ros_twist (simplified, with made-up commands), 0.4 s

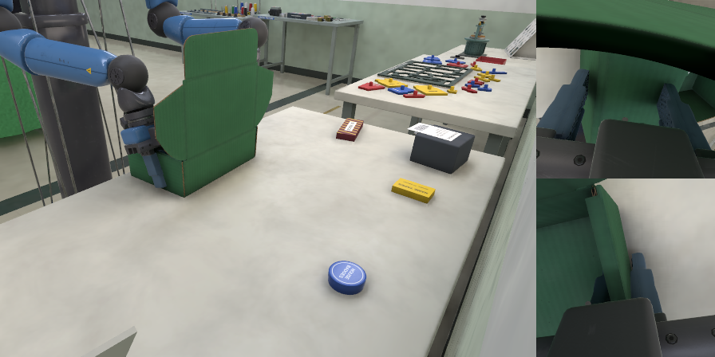R 445 -116 22, 34 0 -94, 2 -100 0, 14. L 419 119 91, 2 -46 -89, 4 -88 46, 69. Base. Camera 1028 -570 408, -50 73 -47, 81 59 4

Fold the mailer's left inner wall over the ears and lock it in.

right_twist: {linear: {x: 0.000, y: 0.000, z: 0.000}, angular: {x: 0.00, y: 0.00, z: 0.00}}
right_gripper: {position: 0.009}
left_twist: {linear: {x: 0.001, y: -0.015, z: -0.070}, angular: {x: 0.82, y: 0.04, z: 0.00}}
left_gripper: {position: 0.057}
cmd_vel: {linear: {x: 0.000, y: 0.000}, angular: {z: 0.000}}
